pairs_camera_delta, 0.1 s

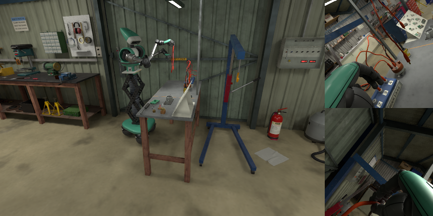R 146 -812 2282, 77 56 30, 63 -72 -27, 0, tips 16 40 125, 25 52 126, 7 51 126, -10 43 56, -22 42 51. L 97 -732 2721, 22 97 7, -46 4 89, 46, tips 15 -16 124, 24 -78 126, 7 -77 126, -10 -40 66, -21 -39 59. Base. Camera 1574, -4 -92 -39

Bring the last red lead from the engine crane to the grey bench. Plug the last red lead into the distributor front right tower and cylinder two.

R: position x=-1 y=+0 z=-1 rotation rx=+0.1 ry=+0.0 rz=+0.0 thumb thumb_x=+2 thumb_y=+24 thumb_z=-10 index index_x=-5 index_y=-13 index_z=-5 middle middle_x=-1 middle_y=-10 middle_z=-6 | L: position x=-1 y=+0 z=-1 rotation rx=+0.1 ry=+0.0 rz=-0.1 | base forward=+5 left=+26 turn_left=-0.5
